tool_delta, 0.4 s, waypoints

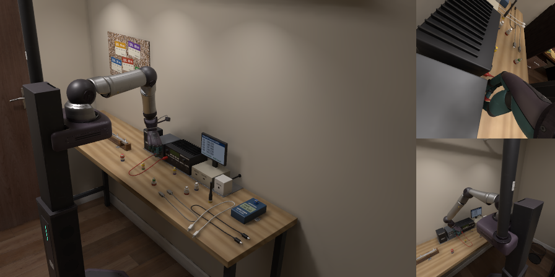R -261 923 1903, -11 97 20, 43 23 -87, 7, tips 14 35 124, 24 57 126, 6 59 124, -10 42 56, -22 41 51. Base. Camera 969, 2 40 92, 100 -4 0

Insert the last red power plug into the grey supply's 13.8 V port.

R507496500500501500493t504526489i496485494m499488495r499501499l501499501 B500500500
